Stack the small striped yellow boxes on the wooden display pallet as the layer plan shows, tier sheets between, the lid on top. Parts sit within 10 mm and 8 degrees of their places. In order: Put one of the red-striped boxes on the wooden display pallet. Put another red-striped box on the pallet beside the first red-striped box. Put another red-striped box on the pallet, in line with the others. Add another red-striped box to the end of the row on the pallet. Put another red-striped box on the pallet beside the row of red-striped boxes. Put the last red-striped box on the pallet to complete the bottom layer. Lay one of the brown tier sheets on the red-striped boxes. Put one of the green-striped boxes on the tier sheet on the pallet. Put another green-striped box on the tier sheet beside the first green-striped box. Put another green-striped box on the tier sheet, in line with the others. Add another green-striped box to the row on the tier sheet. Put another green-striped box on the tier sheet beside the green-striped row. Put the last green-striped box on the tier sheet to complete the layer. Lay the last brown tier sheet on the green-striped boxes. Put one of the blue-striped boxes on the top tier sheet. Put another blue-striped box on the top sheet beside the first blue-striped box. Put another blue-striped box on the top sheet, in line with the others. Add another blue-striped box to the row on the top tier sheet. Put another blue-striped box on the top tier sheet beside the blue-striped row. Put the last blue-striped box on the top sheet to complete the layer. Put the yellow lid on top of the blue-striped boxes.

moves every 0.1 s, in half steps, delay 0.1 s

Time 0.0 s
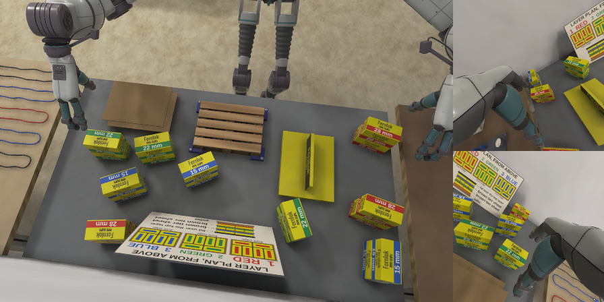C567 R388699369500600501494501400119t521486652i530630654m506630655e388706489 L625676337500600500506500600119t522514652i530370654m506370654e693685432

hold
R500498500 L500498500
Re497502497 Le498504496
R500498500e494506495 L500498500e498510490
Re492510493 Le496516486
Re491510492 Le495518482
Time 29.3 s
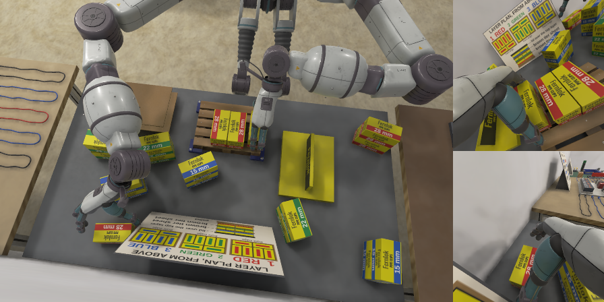C567 R407732283503587450400503498119t512471643i530635650m505637651e400675419 L524734367500600500512500599119t521514651i530369652m506376655e641681379

R497604476504518520500t514514507i500501500e547532453 L484530491
R498606475t518517508e548532452 L492520491500500500500
R500598473t522520509
R498586472t531521510
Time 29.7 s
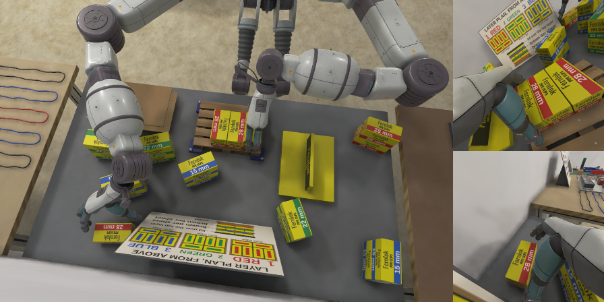C567 R407740284506587451400505496119t502470641i530636650m506637651e400677420 L521737368500600499512501599119t521514651i530369652m506376655e639684378

R498580469t535523510 Lt500471505m500512501
Rt537523509 L496510486
Rt539523509
Rt539523508
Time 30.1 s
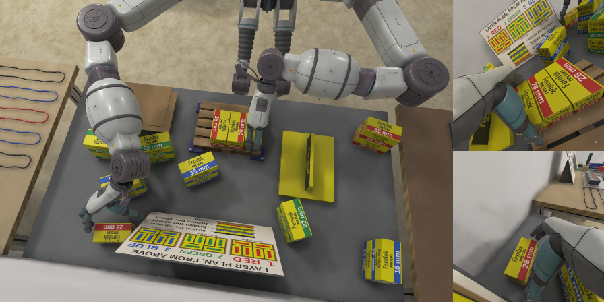C567 R407741284509587451400507493119t505472642i530636650m506637651e399678421 L522737368500600499512501599119t521514651i530369652m506376655e639684378

R496574465t539524508 L498510485t500478505i499516505m500509501
R496566462 L496510486t500493502i500505502m500503500
R495554461 L496510489t500499500i500501500m500499500
R494532458502534531500 L496510489t500498501i500502500
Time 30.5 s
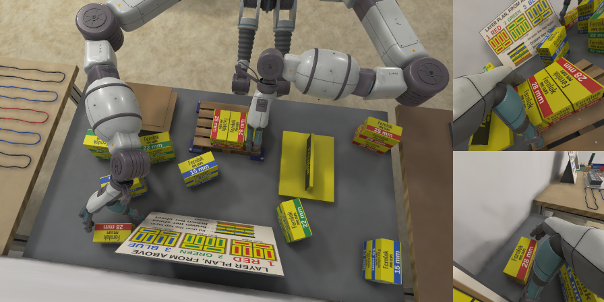C567 R408741285509587451401506491119t507472643i530636650m506637651e398678421 L522738368500600499512501599119t520517650i530367652m506376655e639684378

R494506458t538524507e566496428 Lt500498501i500501500m500499500e500492497
R493472457500536527500e563482428 Lt500498501i500500499m500499500
R490444457499536523500t543522508e560474435 Lt500498501i500498499m500498500
R489444458497534519500e558478437 Lt501501499i500494496m500492498
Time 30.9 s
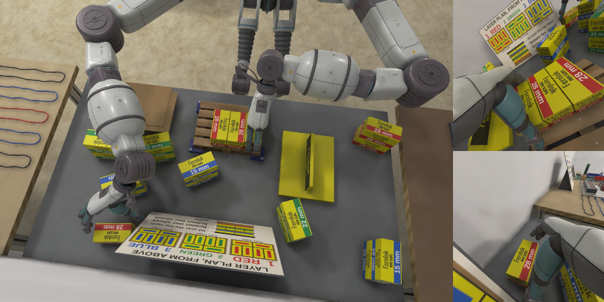C567 R408734282501588453400498494119t502476643i530636650m506637651e401673418 L522738367500600500512500599119t520520650i530366651m506373655e639683378

R489472464497532516500t544518507 L498504493t501505496i499489492m499488494
R500516479t494495500 L500490497t501507495i499490493m499489495
R499536489499514510500t481487499 L502466501t500505496i500495497m500495497
R497568495498510509500t481488498m499500500 L505442504500504500500t500500499i500500501
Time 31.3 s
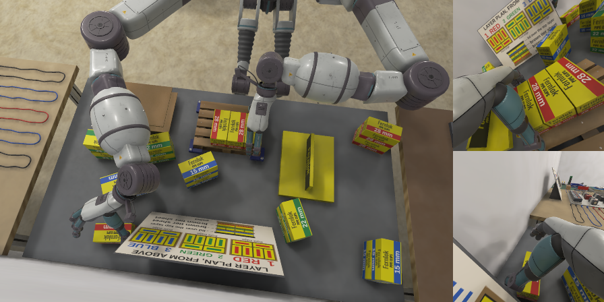C567 R406731276489587453401490507119t536489651i530636650m506637651e408674410 L522737366500600500512500599119t522525646i530355643m506360650e639681378

R498590493499508507500t490493498e527538478 L510432504501506498500t500498501i500502502e517456505
R498596496e523536483 L525436498500512497500i500503502e533454511
R501580496t498499499e518532489 L538448496500518497500i500503502e552462522
R500568500e511532494 L557466499500526497500t500499501i500503502e578478539
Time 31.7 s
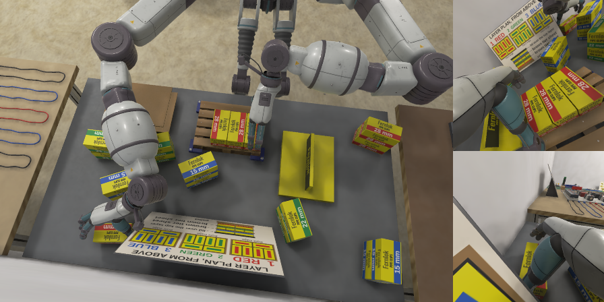C567 R405746275484587453401487511119t522480649i530636650m505637651e412679407 L524725367501600499516500599119t522524646i530357645m506360649e642675379

R502556501 L568480501500532497500i500503502e597486550
R500544503 L578494499500536494500e604496560
R497542500 L581498496500538494500e607498570
R497542500i497495502 L579504495500538494500e604500575
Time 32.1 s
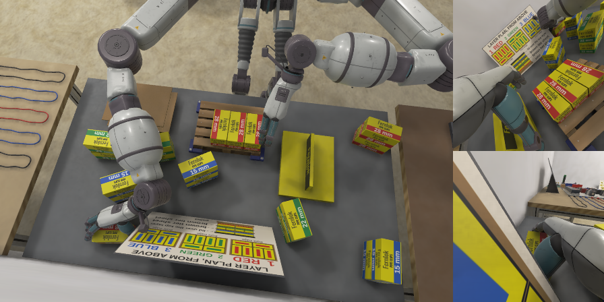C567 R405754275483586452402486511119t523479648i532640648m505637651e414684406 L537720367504600498537501593119t522523647i530360648m506360649e660671388

Rt496501500i496493502 L578502494500538497500e600498583
Ri496492503 L579504492500538497500e596500587
Rt495502501i495492503 L582502492498538496500e591502591
Rt495502501i495492503 L580502493498538496500e581502590
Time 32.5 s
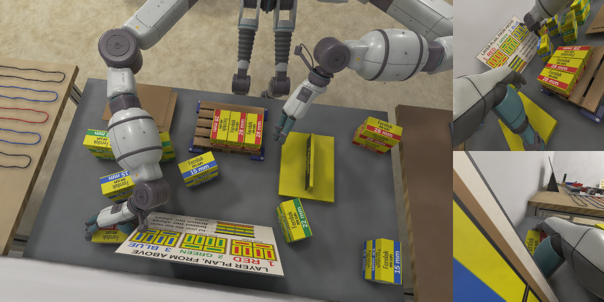C567 R405755276484587453401488511119t524478648i532640648m505637651e414684406 L554719367506600495561500579119t522523647i530361648m506360649e681671404

Rt494503501i495491504 L579502495498538496500e571498589
Rt494505501i495490504 L580502493498538496500e565496589
Ri495488505 L580502493498536496500e559496587
Rt495506502i495487505 L580504493497536497500e551500585
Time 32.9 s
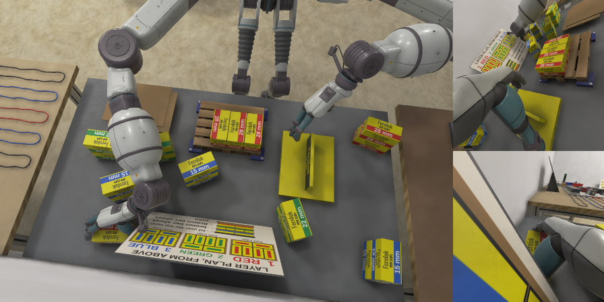C567 R405755275484587453401487511119t522477647i531641648m505637651e415684406 L571719367507599490581500559119t522523647i530361648m506360649e696671423

Ri495486505 L580504493497538497500e542500579
Rt495506502i495485505 L580502493497538497500
Rt496508502i496484505 L580502493498538496500
Ri496484505 L580504493498538496500
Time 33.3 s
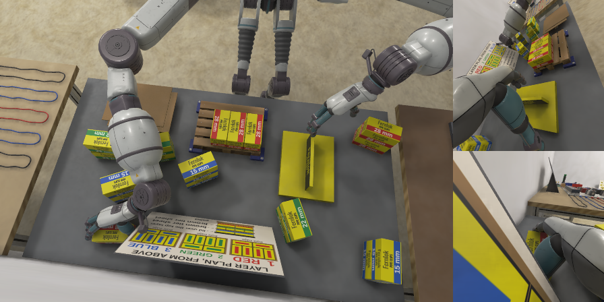C567 R405754275483587453401487511119t521477647i530639648m505637651e415684405 L591719366505599484595500532119t522523647i530361648m506360649e707671443

Rt496508502 L579504492498538499500
Rt496508503i496485505 L580504493498538499500
Rt499505501i498495502m500498500 L580504493497538497500
Rt499506502i499495502m500497501 L580504493497538497500
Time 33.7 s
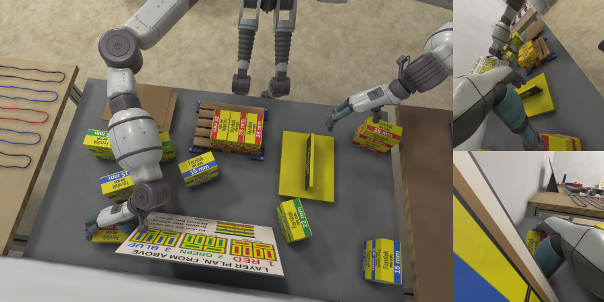C567 R405754276483587453401487511119t522479648i530638649m505637651e415684405 L608719366501598479600500505119t522523647i530361648m506360649e711671454

Rt499507502i499495502 L580506493497538497500
Rt498506502 L579506492498538499500
L576506492498536499500
Rt497504501 L562506493498530499500
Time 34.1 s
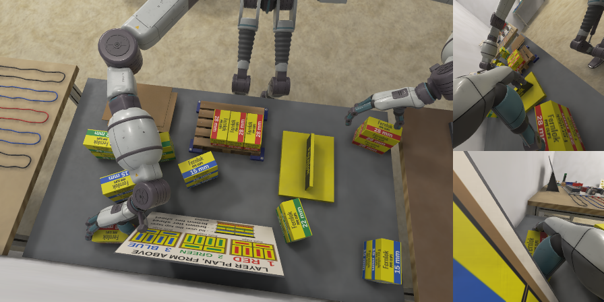C567 R405755276484587453401488511119t524481648i532640648m505634652e414684406 L624719366494597476598500478119t522523647i530361648m506360649e713672460

Ri498494502 L549506493500524497500
Rt497502500 L532504494500516497500
Ri498495502 L519506493503510497500
R497538497499500504500 L508506494503504497500
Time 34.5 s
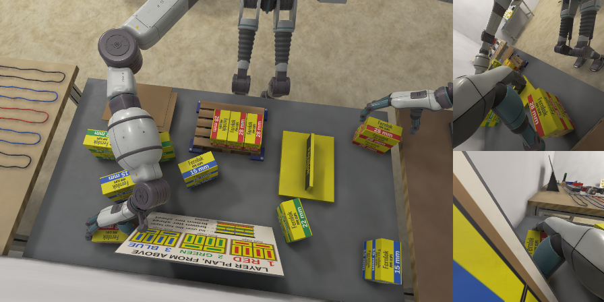C567 R405755276485587453401488511119t525482649i532639648m505634652e414684406 L633719365490596475593500464119t522523647i530361648m506360649e713672461

Rt497503501i498494503
Rt497504501i498493503
hold
Rt497502501i498493503
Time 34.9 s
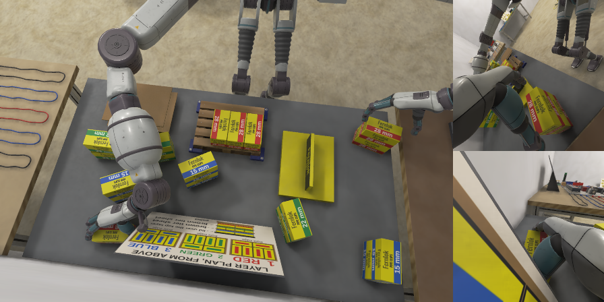C567 R405755276484587453401488511119t525483649i532640648m505634652e414684406 L635719365491597476593499462119t522523647i530361648m506360649e713672461

Rt496501500i498494502
Rt496500500 L495502496
Rt496499500i498495502m500501500
hold
Rt496500500
hold
Rt496500499i498496502m500500499
R497532497t496499499m500501499
R497524497
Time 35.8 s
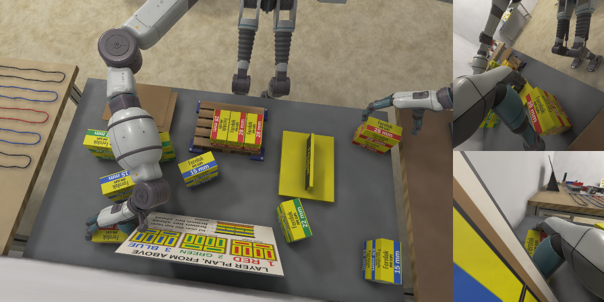C567 R405755276485587453401488511119t525481649i532641647m505635651e414684406 L635719366491597476593499462119t522523647i530361648m506360649e713672461

R497504497t497502500i498494502m500499500
R497478497t497505502i498492503
R496442499t498506502m500498501
R499404502499498502500t500503501i499497501e481454513
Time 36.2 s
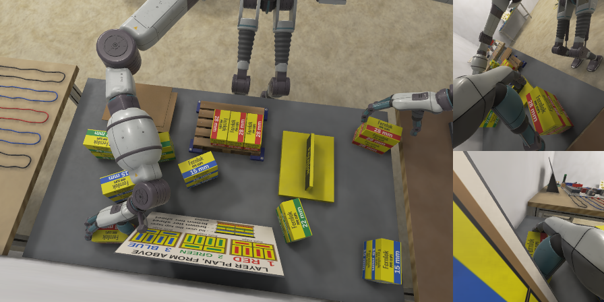C567 R405752275483587453401487511119t522482649i530636649m505635651e414684406 L634720365491597476593499462119t522523647i530361648m506360649e713672461

R502384504498498499500t500501500i500499500m501500500e480444514
R500382506500498497500t500494498i500502499m500503499e482446511
R499386502500496497500i500502500m500503499e484446512
R499388502500496497500t500496499
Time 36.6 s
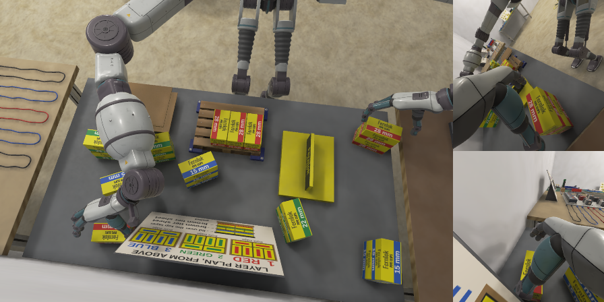C567 R405726276485586452401488509119t522481648i530636649m506636651e409671410 L634719365491597476593499462119t522523647i530361648m506360649e713672461

R498402506500494497500
R501428508500494494500
R499470507500492494500
R498514506501492493500
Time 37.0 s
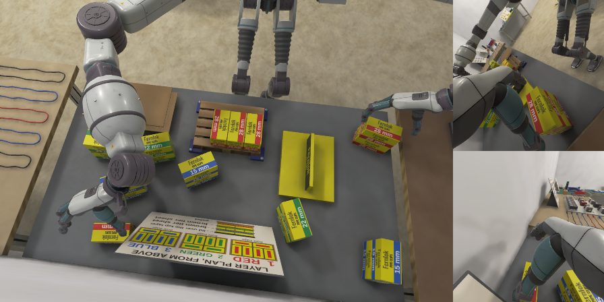C567 R405711277489587451401491506119t522480648i530636650m506637651e406666412 L634719365491597476593499462119t522523647i530361648m506360649e713672461

R498558506501492493500e484520515
R499592507500494494500e485530514 Le497494500
R498610506498494496500e488540514
R498610506498494496500e492544509
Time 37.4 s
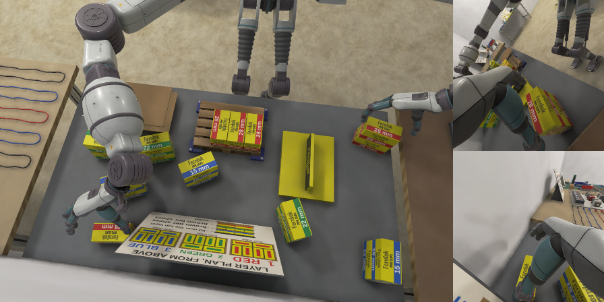C567 R405727278496587451400495500119t522480648i530636650m506637651e403671416 L634719365491597476593499462119t522523647i530361648m506360649e713671461

R498604506498494496500e495542506
R500592503500496497500e500536503
R500578503e504532498
R502566501e507528495
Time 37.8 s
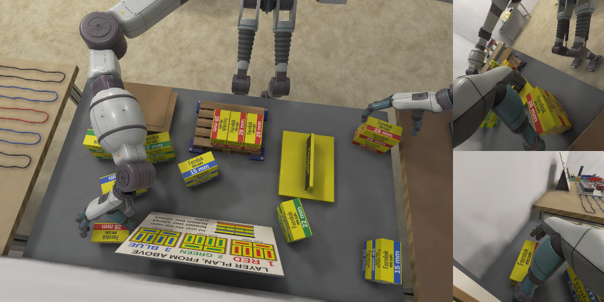C567 R405744279499587451400497497119t522480648i530636650m506637651e402677416 L634719365491597476593499462119t522523647i530361648m506360649e713671461

R500552500e507522495
R500538500
R500520500
hold
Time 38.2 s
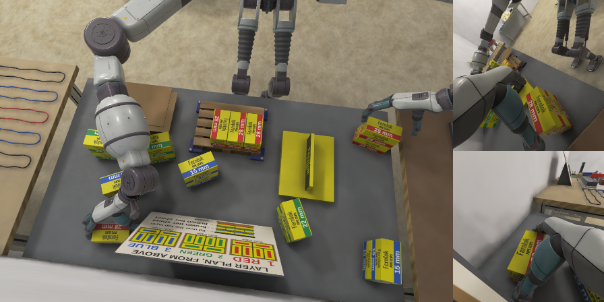C567 R405753279499587451400497497119t523479648i530638649m506637651e404682415 L634719365491597476593499462119t522523647i530361648m506360649e713671461

hold
Rt498501500
Ri499497501
R497508500t497501500
R496506502
R496500502500502497500i498497501
R496494505 L498500499
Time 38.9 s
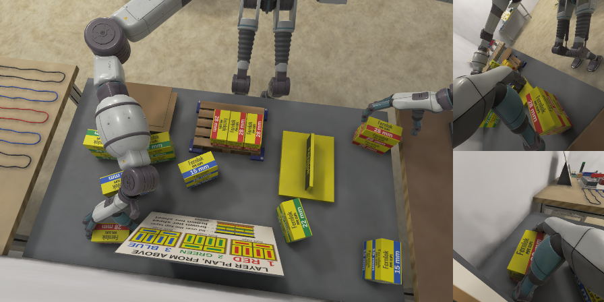C567 R405753279500587451400498498119t522480648i530637649m506637651e404682415 L634720365491597476593499462119t522523647i530361648m506360649e713671461

R496490505500502497500i498497502
R496490505
R499492502i500497501
R500496500t499500501
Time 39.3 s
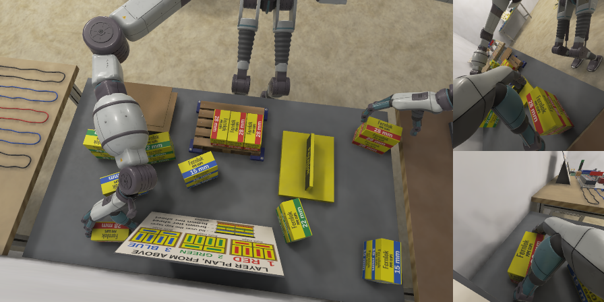C567 R404752280500587451400499499119t520480648i529636650m506637651e403682416 L634719365491597476593499462119t522523647i530361648m506360649e713671461

Rt500500501
Ri501500500
Ri501501500
Rt501502500
Rt501503501i500501500m500497502
Rm500493504
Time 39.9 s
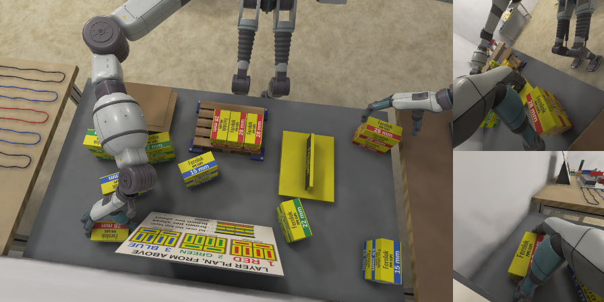C567 R404751280500587451400499499119t520480648i530636650m506636651e403681416 L634719365491597476593499462119t522523647i530361648m506360649e713671461

Rt501500500m500491503
Rm500490502
Rm500490501
Rm500497500
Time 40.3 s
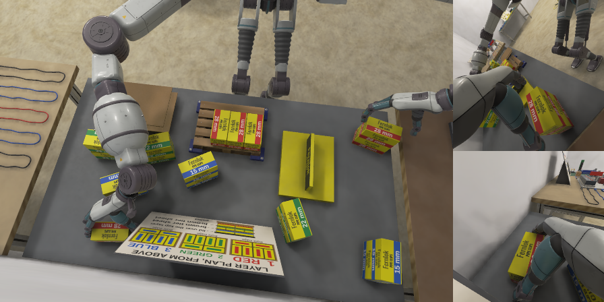C567 R404751280500587451400499499119t521480648i530636650m506625655e403681417 L634719365491597476593499462119t522523647i530361648m506360649e713671461

Rt500512503i500491503m500498500
Rt500524506i500484505m500494501
Rt500531505i500480505m500489501
Rt500526504m500488500
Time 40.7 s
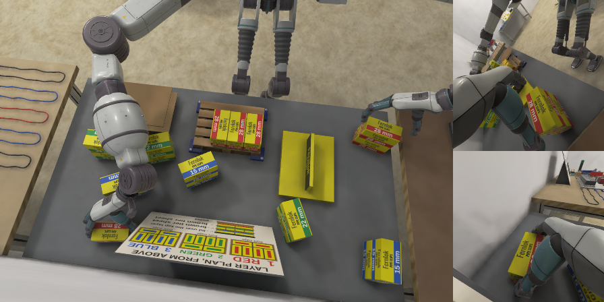C567 R405751280500587451400499499119t521489651i530631652m506625655e403681416 L634719365491597476593499462119t522523647i530361648m506360649e713671461

R500496500i499481504m500487500
R500486500
R502462501m500486500
R503434503e492468506
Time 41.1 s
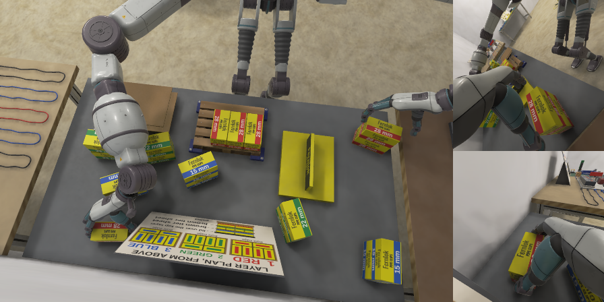C567 R404750280500587451400499498116t521491651i530630652m506625655e403681417 L634720365491597476593499462119t522523647i530361648m506360649e713671461

R503410505500498500500e487458512
R503396508e487456512
R506390511501496498500e484458518
R506384511e487454515
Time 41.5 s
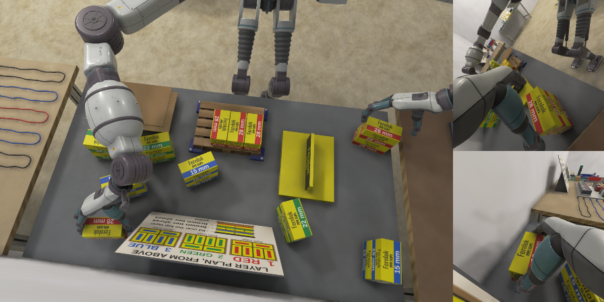C567 R406728282501587451400499497116t521492652i530631651m506626654e400672420 L634719365491597476593499462119t522523647i530361648m506360649e713671461

R506382511500496500500e489456512
R508382509500494500500e491456513
R509382511500492500500e492458512
R511388518500492500500t499518502m500483501e492458512
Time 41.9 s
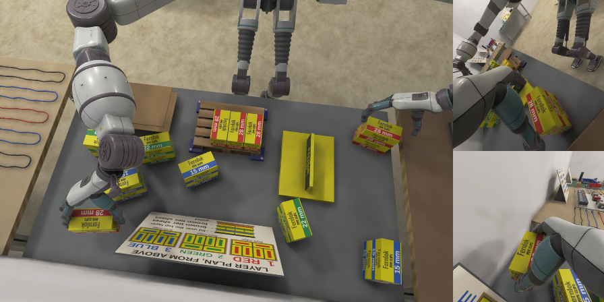C567 R407704284503587451400500493117t522493652i530633651m506627654e397663422 L634719365491597476593499462119t522523647i530361648m506360649e713671461

R517404526500490500500e487464521
R525422538500484500500e477472536
R535452554500476500500e465488549
R546482569501470498500e457502564
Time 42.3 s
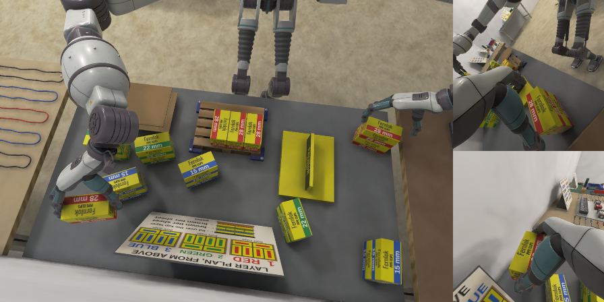C567 R413688291508587451402499482118t522492652i530633651m506627654e393657429 L634720365491597476593499462119t522523647i530361648m506360649e713671461

R553506579501466498500e451512574
R558522586501462498500e451516582
R561532591501458498500e452520588
R563532592501458498500e459518583
